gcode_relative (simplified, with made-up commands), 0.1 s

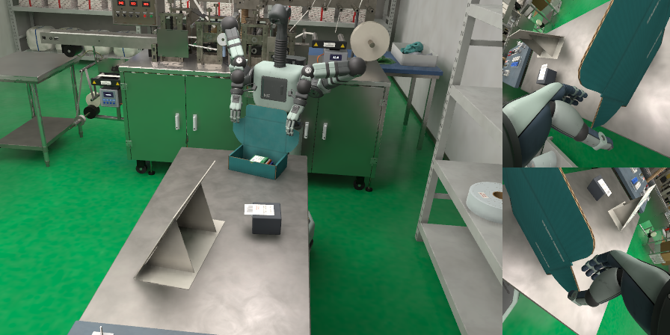R 374 -93 1018, -26 -7 -96, 93 24 -27, 41, tips 13 12 105, 17 66 105, 3 66 105, -10 67 102. L 378 200 1017, -26 8 -96, -93 25 27, 81, tips 13 10 103, 18 -85 105, 3 -87 105, -11 -88 102. Base. Camera 2385 793 1814, -83 -33 -44, -39 92 3

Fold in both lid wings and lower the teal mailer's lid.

T1 G91 G1 X-3.4 Y-0.9 Z-9.0 A0.0 B0.0 C0.0 S33.0
T1 M100 (index) 0.0 -2.2 0.0
T1 M100 (middle) 0.0 -2.2 0.0
T1 M100 (ring) 0.0 -2.2 0.0
T2 G91 G1 X-2.9 Y0.8 Z-8.8 A0.0 B0.0 C0.0 S76.9
T2 M100 (index) -0.1 4.5 0.0
T2 M100 (middle) 0.0 3.4 -0.3
T2 M100 (ring) 0.0 2.4 0.2
